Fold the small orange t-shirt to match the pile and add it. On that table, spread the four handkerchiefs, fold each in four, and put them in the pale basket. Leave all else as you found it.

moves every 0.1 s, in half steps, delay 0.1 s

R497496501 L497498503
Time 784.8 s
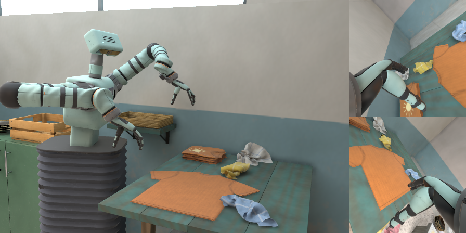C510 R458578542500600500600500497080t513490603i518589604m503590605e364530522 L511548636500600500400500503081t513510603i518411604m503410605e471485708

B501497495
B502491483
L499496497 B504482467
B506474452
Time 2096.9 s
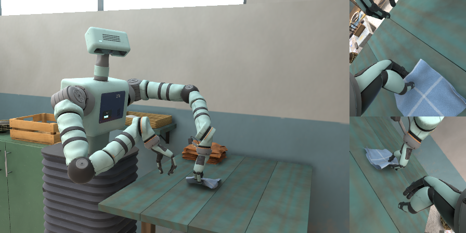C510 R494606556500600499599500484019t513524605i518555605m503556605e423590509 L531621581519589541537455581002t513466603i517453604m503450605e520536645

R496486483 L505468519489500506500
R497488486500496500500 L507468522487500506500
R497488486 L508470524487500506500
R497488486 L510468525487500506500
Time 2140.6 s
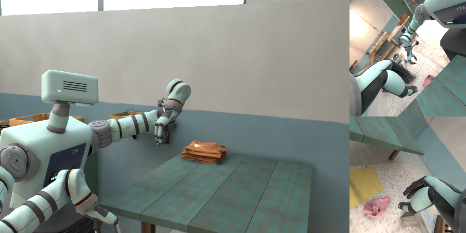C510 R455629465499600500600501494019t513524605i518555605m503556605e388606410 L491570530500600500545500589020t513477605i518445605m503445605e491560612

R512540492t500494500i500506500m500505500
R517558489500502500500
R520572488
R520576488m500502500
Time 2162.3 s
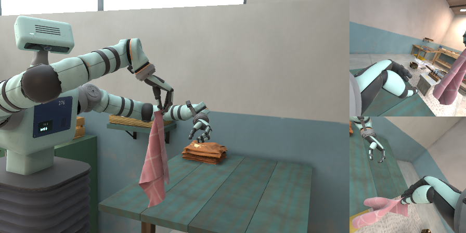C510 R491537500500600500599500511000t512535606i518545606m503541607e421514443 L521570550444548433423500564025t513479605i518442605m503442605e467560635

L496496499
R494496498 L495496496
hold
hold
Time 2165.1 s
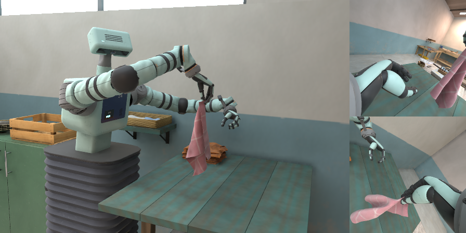C510 R530537570500600500600500508000t512535606i518545606m503541607e458514516 L562570619442549435425500566025t513479605i518442605m503442605e511560707

hold
hold
hold
hold
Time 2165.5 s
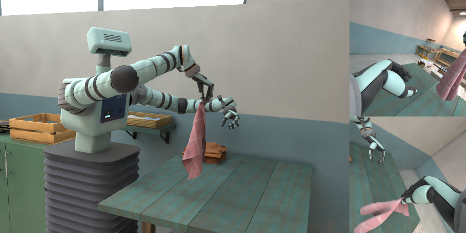C510 R531537571500600500600500508000t512535606i518545606m503541607e458514516 L562570620442548434425500566025t513479605i518442605m503442605e511560707

hold
hold
hold
hold
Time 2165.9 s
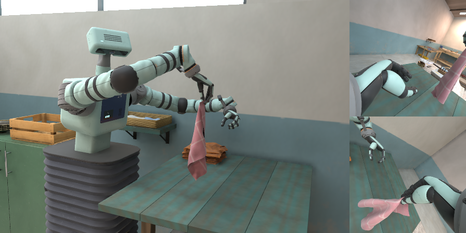C510 R530537570500600500600500508000t512535606i518545606m503541607e458514516 L562570620442549435425500566025t513479605i518442605m503442605e511560706

hold
hold
hold
hold
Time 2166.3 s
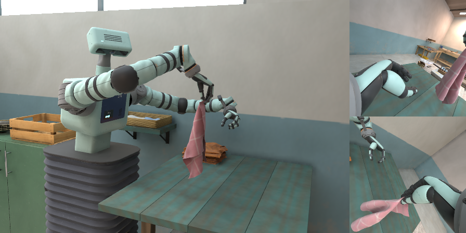C510 R531537571500600500600500508000t512535606i518545606m503541607e458514516 L562570620442549435425500566025t513479605i518442605m503442605e511560706

hold
hold
hold
hold
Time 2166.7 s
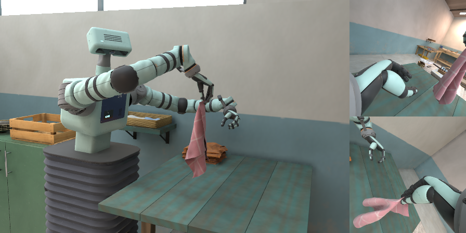C510 R531537571500600500600500508000t512535606i518545606m503541607e458514516 L562570620442549435425500566025t513479605i518442605m503442605e511560706

hold
hold
hold
hold
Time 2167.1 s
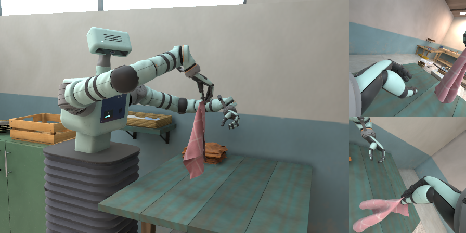C510 R531537571500600500600500508000t512535606i518545606m503541607e458514516 L562570620442549435425500566025t513479605i518442605m503442605e511560706

hold
hold
hold
hold
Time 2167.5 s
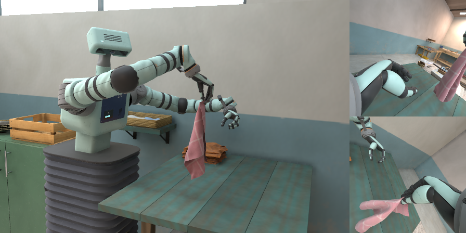C510 R531537571500600500600500508000t512535606i518545606m503541607e458514516 L562570620442549435425500566025t513479605i518442605m503442605e511560706

hold
hold
hold
hold
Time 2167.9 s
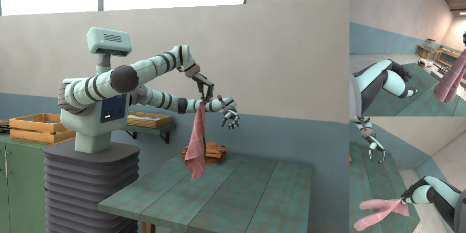C510 R531537571500600500600500508000t512535606i518545606m503541607e458514516 L562570620442549435425500566025t513479605i518442605m503442605e511560706

hold
R496498499499496497500 L497498497
R496498499497490497500 L496498494
R494496498496482494500 L495500492
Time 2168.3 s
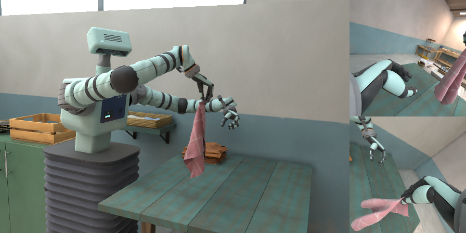C510 R531537571501600499599499512000t512535606i518545606m503541607e458515516 L562571619442549435425500566025t513479605i518442605m503442605e511560706

R494496500494478493500 L495502492
R494498498494478493500 L495502492
R496498499495478492500 L495500492499500502500
R496498500493478491500 L495500490
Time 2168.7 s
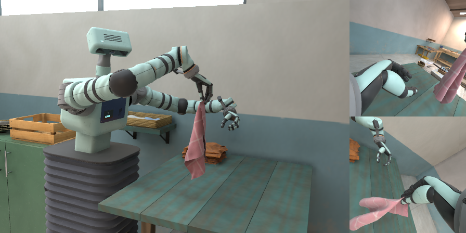C510 R530537570507600495596494529000t512535606i518545606m503541607e458518513 L561572618442548434425500566025t513479605i518442605m503442605e511561705

R494498500493476491500 L495502490
R494498498494476493500 L495502492498500499500
R494498498494478493500 L495502490
R494498500495478492500 L495500490
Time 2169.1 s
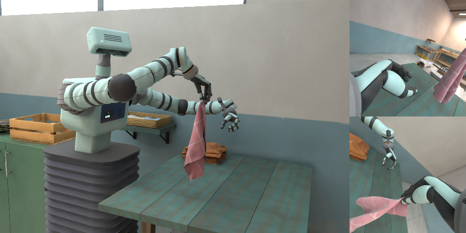C510 R530537570515599491589491546000t512535606i518545606m503541607e457522512 L561573615442547434425500567025t513479605i518442605m503442605e511562704

R494496498495476492500 L495500490
R496498499494476493500 L495502490499500502500
R496498499492478493500 L495502492
R494498498493478491500 L495502492
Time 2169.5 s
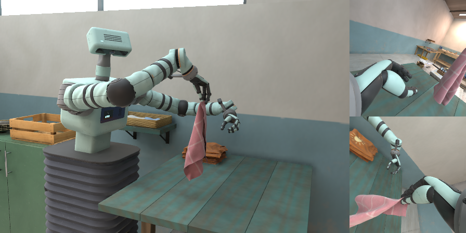C510 R530537570522597490578489561000t512535606i518545606m503541607e457525510 L561574613441546434425500567025t513479605i518442605m503442605e512563703

R494498500495478492500 L495502492
R494498500494478493500 L495500490500502500500
R494498498494476493500 L495500490
R494498498495476492500 L495502490
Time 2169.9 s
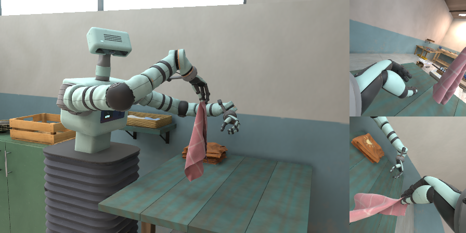C510 R530537570530595490565488575000t512535606i518545606m503541607e456529509 L560575612440546434426500567025t513479605i518442605m503442605e512564701

R494498498495478492500 L495502490498500499500
R494498498492478493500 L495502492
R496498499492476493500 L495502492
R496498499495476492500 L495500490499500502500
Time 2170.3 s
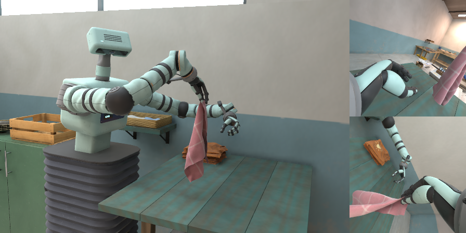C510 R530538570538592491550488586000t512535606i518545606m503541607e456532509 L560576610440546434426500567025t513479605i518442605m503442605e512565700

R494498498495478492500 L495500490
R494498498492478493500 L495502490
R494498498492478493500 L495502492
R494496498495478492500 L497500492
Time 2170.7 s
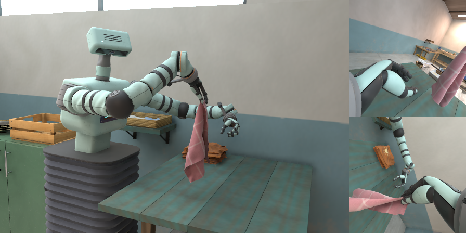C510 R529538570545589493533490594000t512535606i518545606m503541607e456535509 L560577607440545434426500567025t513479605i518442605m503442605e512566699

R496498500494476493500 L495500492
R496498499494476493500 L495502492497500501500
R495498496495478492500 L495502490
R494498498493478491500 L495502490
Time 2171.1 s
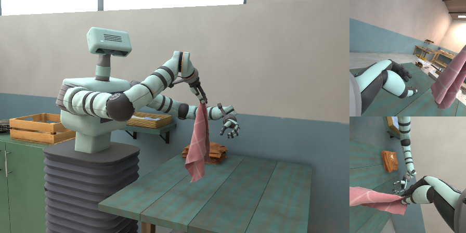C510 R529538570551586498515493599000t512535606i518545606m503541607e456537509 L559578605440544433426500567025t513479605i518442605m503442605e513567698

R494498498492478493500 L495502492
R494498498494478493500 L495502492
R496498499495478492500 L495500492
R496498499494482493500 L497500492
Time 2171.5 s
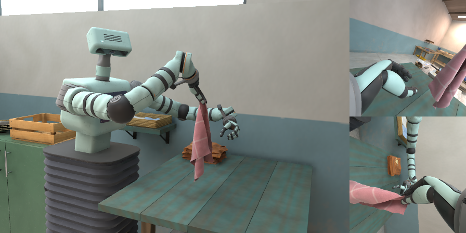C510 R529538569556583503497498600000t511536606i518545606m503541607e457539510 L559579604440544433426500567025t513479605i518442605m503442605e513567697

R496498499495488496500 L496500494
R496496499499494497500
hold
R496498500500500500500
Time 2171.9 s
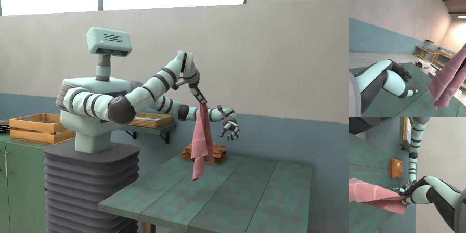C510 R529538569557582505491500600000t511536606i518545606m503541607e457539510 L559580603440544433426500567025t513479605i518442605m503442605e513568696

L498496499499500502500
hold
R498496499
hold
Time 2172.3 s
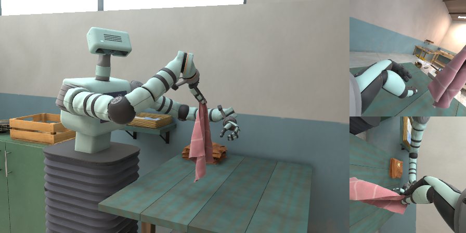C510 R529538569557582505492500600000t511536606i518545606m503541607e457539510 L559580603439543433426500567025t513479605i518442605m503442605e513568696

hold
hold
hold
hold
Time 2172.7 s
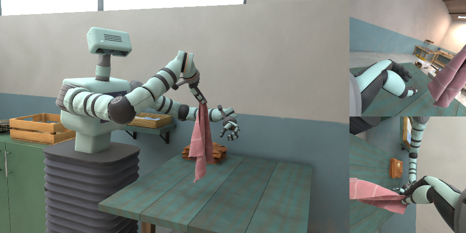C510 R529538569557582505492500600000t511536606i518545606m503541607e458539510 L559580603439543433426500567025t513479605i518442605m503442605e513568696

hold
hold
hold
hold
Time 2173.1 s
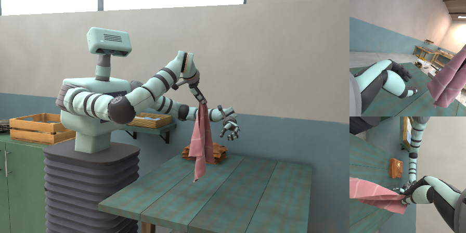C510 R529538569557582505492500600000t511536606i518545606m503541607e458539510 L559580603439543433426500567025t513479605i518442605m503442605e513568696

hold
hold
hold
hold
hold
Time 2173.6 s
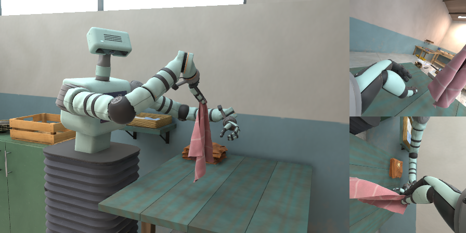C510 R529538569557582505492500600000t511536606i518545606m503541607e458539510 L559580603439543433426500567025t513479605i518442605m503442605e513568696

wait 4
R496498499495502502500
R496496499488504504500
R497496501481506505500
R497496503478508507500
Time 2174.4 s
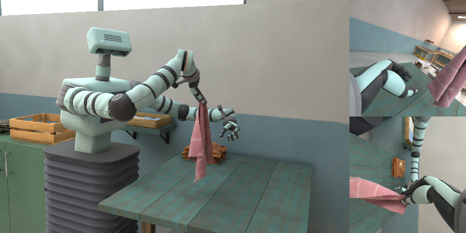C510 R529538569555584496494508599000t511536606i518545606m503542607e458535511 L559580603439543433426500567025t513479605i518442605m503442605e513568696

R497496503476510508500
R497496501476510508500
R496496500476508508500
R496496500476508508500
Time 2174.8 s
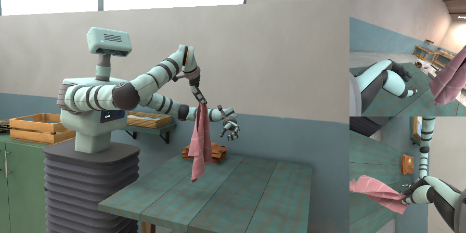C510 R529538569549584477500527596000t511536606i518545606m503542607e461526515 L559580603439543433426500567025t513479605i518442605m503442605e513568696

R497496501476510508500
R497498501475510510500
R497498501475508510500
R497496501474508507500
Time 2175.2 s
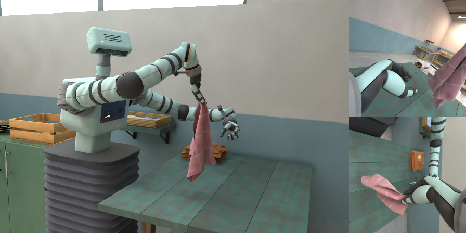C510 R529538569541581458504545589000t511536605i518545606m503542607e463518521 L559580603439543433426500567025t513479605i518442605m503442605e513568696

R496496500474510507500
R496498500476510508500
R497498501476508508500
R498498499476508508500
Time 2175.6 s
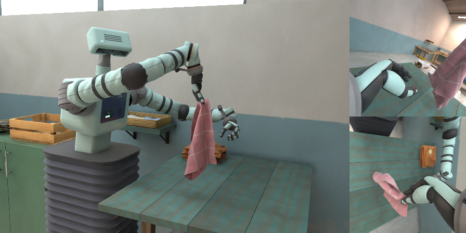C510 R528538568532573440507562578000t511536605i518545606m503542607e465511529 L559580603439543433426500567025t513479605i518442605m503442605e513568696

R496498500476508508500
R496498500476510508500
R497500501476510508500
R497500501476508508500
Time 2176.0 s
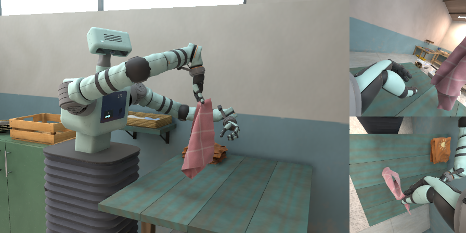C510 R528538568523562425507576564000t511536605i518545606m503542607e467506538 L559580603439543433426500567025t513479605i518442605m503442605e513568696

R496498500474508507500
R496498499476508506500
R498500499481506505500
R496500499485506505500
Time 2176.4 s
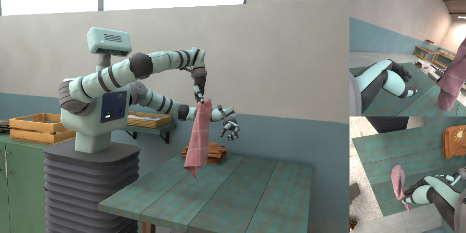C510 R528538568515548414506587549000t511536605i518545606m503542607e469503546 L559580603439543433426500567025t513479605i518442605m503442605e513568696

hold
hold
hold
hold
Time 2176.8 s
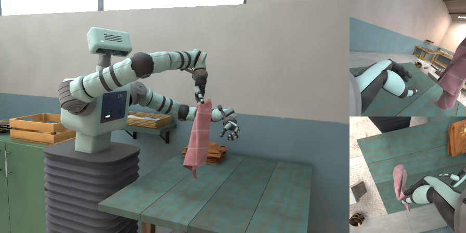C510 R528538568513546412506588547000t511536605i518545606m503542607e469503548 L559580603439543433426500567025t513479605i518442605m503442605e513568696

hold
hold
hold
hold
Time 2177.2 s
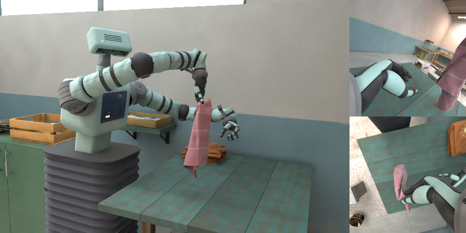C510 R528538568513546412506588547000t511536605i518545606m503542607e469503548 L559580603439543433426500567025t513479605i518442605m503442605e513568696

hold
hold
hold
hold
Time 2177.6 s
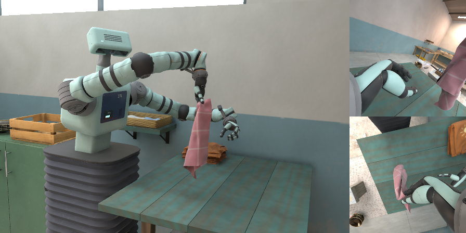C510 R528538568513546412506588547000t511536605i518545606m503542607e469503548 L559580603439543433426500567025t513479605i518442605m503442605e513568696

hold
hold
hold
hold
hold
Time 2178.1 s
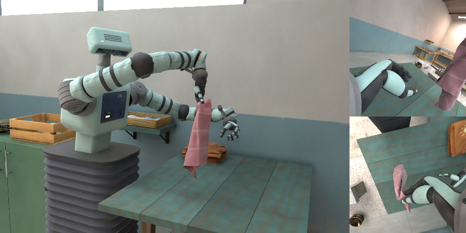C510 R528538568513546412506588547000t511536605i518545606m503542607e469503548 L559580603439543433426500567025t513479605i518442605m503442605e513568696

hold
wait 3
L491496501503504493500t500499500i500502500m500501500
L484496502507506488500
L480494503511508483500i500501500
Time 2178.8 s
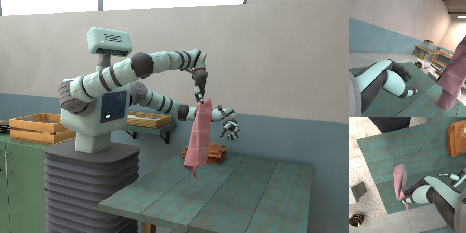C510 R528538568513546412506588547000t511536605i518545606m503542607e469503548 L558580603440546435427501569024t513479605i518443605m503443605e513567697

L475492503515512478500
L473492504516514476500
L473492502514514475500
L473492502514512475500
